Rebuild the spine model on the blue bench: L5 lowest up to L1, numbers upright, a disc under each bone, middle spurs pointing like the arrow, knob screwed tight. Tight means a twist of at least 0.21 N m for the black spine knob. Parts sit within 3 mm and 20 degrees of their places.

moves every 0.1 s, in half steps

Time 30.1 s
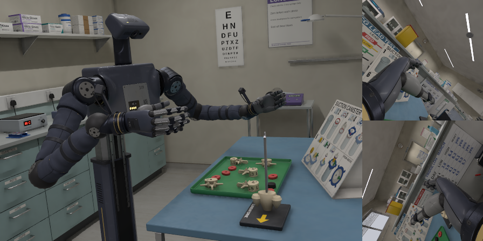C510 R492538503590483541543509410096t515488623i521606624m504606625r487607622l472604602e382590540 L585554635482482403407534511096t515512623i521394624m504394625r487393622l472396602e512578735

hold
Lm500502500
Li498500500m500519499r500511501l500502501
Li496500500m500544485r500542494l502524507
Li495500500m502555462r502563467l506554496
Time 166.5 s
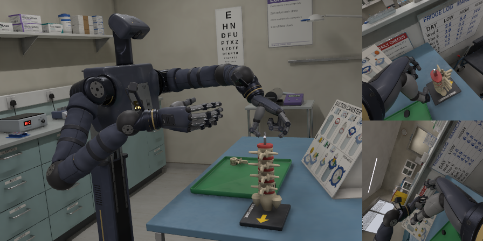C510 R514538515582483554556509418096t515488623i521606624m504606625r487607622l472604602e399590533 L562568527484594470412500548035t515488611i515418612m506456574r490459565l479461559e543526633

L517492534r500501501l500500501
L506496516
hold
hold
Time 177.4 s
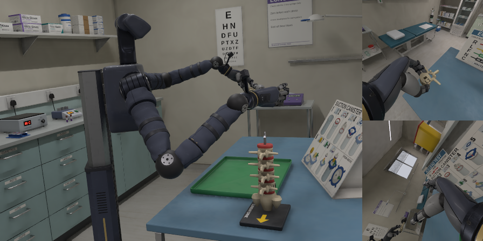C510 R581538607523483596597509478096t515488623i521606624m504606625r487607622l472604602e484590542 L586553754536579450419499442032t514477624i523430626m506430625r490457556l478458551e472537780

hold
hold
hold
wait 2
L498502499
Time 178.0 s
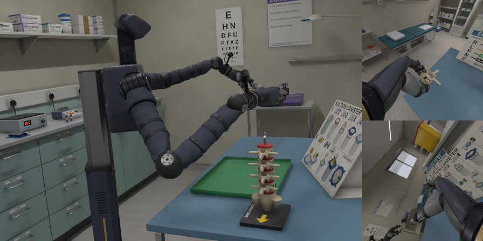C510 R581538607523483596597509478096t515488623i521606624m504606625r487607622l472604602e484590542 L586553754536579450418500442032t514477624i523430626m506430625r490457556l478458551e472537780

hold
hold
hold
B500500499
B500500493
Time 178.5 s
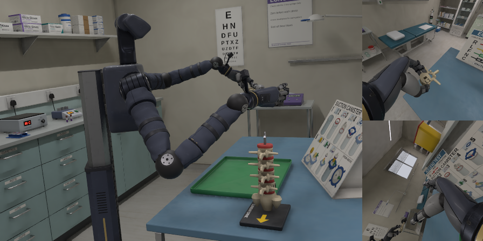C510 R581538607523483596597509478096t515488623i521606624m504606625r487607622l472604602e484590542 L586553754536579450418500442032t514477624i523430626m506430625r490457556l478458551e471537780

B500500485
B500500476
R500500496 L502498496 B500500469
B500500461
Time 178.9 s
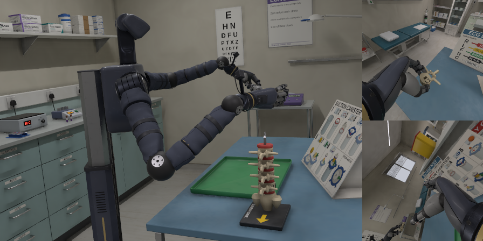C510 R578538595530483594595509471096t515488623i521606624m504606625r487607622l472604602e477590539 L594553742532579447414500449032t514477624i523430626m506430625r490457556l478458551e480537777

B500500454
R499500497 L501500498 B500500447
B500500442
L500498496 B500500436
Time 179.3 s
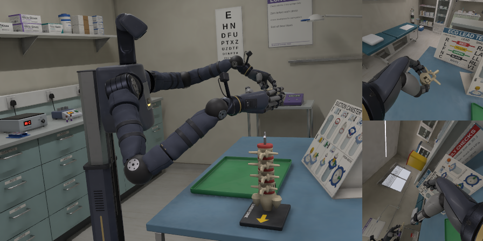C510 R567538572545483588589509456096t515488623i521606624m504606625r487607622l472604602e460590533 L607553714523579443407500463032t514477624i523430626m506430625r490457556l478458551e500537768

B500500431
R498500499 B500500426
B500500423
B500500420
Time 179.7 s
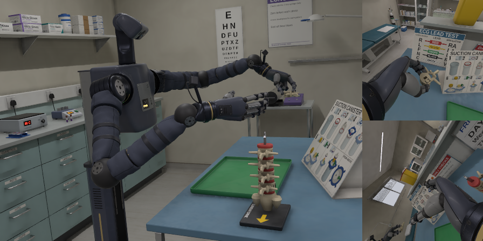C510 R550538547561483577579509439096t515488623i521606624m504606625r487607622l472604602e435590529 L617553678511579439402500482032t514477624i523430626m506430625r490457556l478458551e524537750

R498500499 B500500418
B500500416
L498500499 B500500415
B500500415
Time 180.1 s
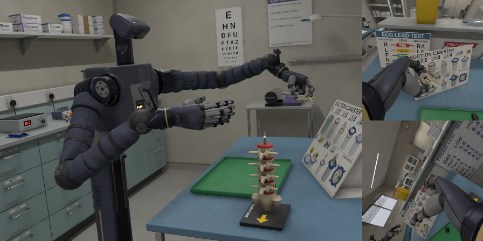C510 R518538517580483557559509420096t515488623i521606624m504606625r487607622l472604602e405590532 L619553625494579439400500510032t514477624i523430626m506430625r490457556l478458551e547537723

B500500416
B500500418
B500500421
B500500424
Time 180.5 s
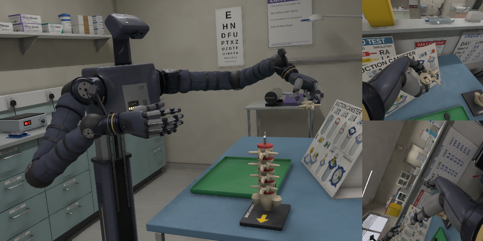C510 R489538501591483539541509409096t515488623i521606624m504606625r487607622l472604602e378590541 L610553585481579441405500531032t514477624i523430626m506430625r490457556l478458551e563537693

B500500427
B500500432
B500500438
L501498503 B500500443
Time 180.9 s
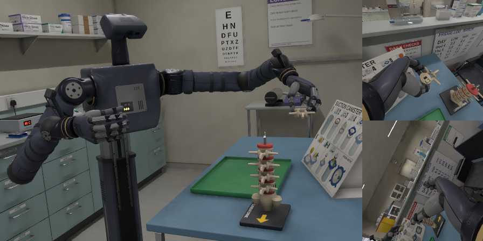C510 R454538492597483517519509402096t515488623i521606624m504606625r487607622l472604602e358590554 L591553546468579447414500551032t514477624i523430626m506430625r490457556l478458551e569537664

B500500449
R502498501 B500500456
L501500503 B500500464
R504500502 B500500471
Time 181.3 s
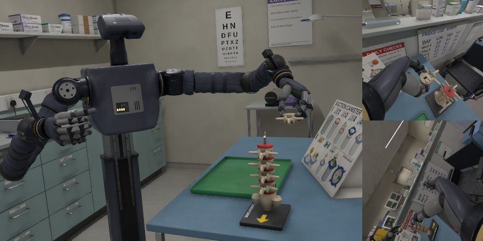C510 R435538490598483505507509401096t515488623i521606624m504606625r487607622l472604602e346590564 L578553527462579451421500562032t514477624i523430626m506430625r490457556l478458551e570537646

L503500503 B500500479
B500500487
R502498501 L503500503
hold
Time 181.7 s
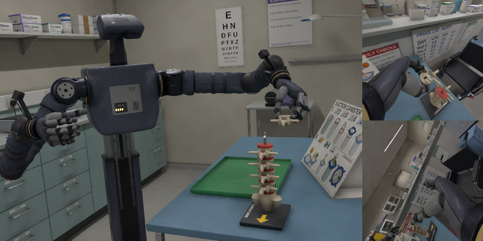C510 R430538490598483502503509400096t515488623i521606624m504606625r487607622l472604602e343590568 L574553523461579453423500564032t514477624i523430626m506430625r490457556l478458551e570537640

hold
hold
hold
hold
L488500497t504476493m500512495
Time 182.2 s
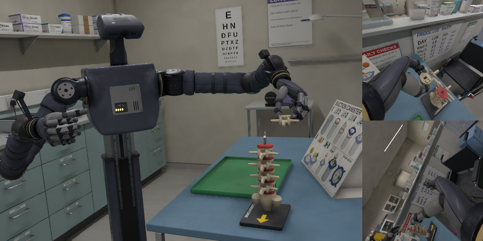C510 R431538490598483502504509400096t515488623i521606624m504606625r487607622l472604602e343590568 L574553523461579452423500564032t514477624i523430626m506430625r490457556l478458551e570537640

L473500492
L452500485497502501500
L439500479
L437502480497502501500
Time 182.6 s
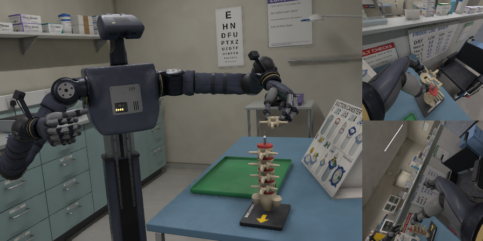C510 R431538490598483502504509400096t515488623i521606624m504606625r487607622l472604602e343590568 L563553520460578452424501565032t516478624i523430625m506431624r490457556l478458551e570538638

L446504482497502501500t501475493m500511496
L467508490
L485510495
L496508500
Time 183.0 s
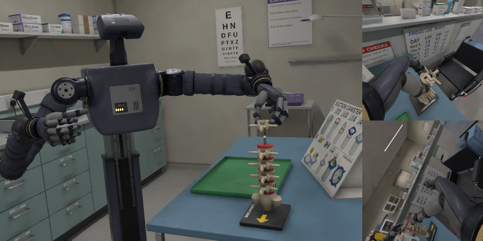C510 R431538490598483502504509400096t515488623i521606624m504606625r487607622l472604602e343590568 L557555518459577451424501565032t516478624i523430625m506431624r490457556l478458551e569539635

hold
hold
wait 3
L501498498
Lt500475493m500510497
